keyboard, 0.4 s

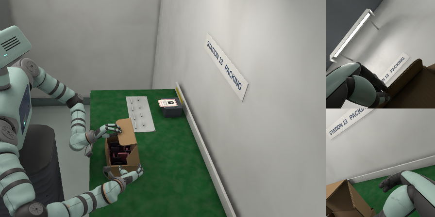R -41 949 836, -13 34 93, 99 -1 14, 69, tips 13 -2 104, 18 80 106, 4 80 105. L -111 912 1013, 95 22 22, -21 98 -5, 0, tips 12 -32 105, 17 -44 106, 2 -45 104. Base. Camera 1123, 6 59 80, 99 -11 0

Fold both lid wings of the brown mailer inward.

R> x1 L> a10 r15 s3 k1 q1 j5 z7 thumb -1 9 1 index 0 -10 1 middle -1 -6 0
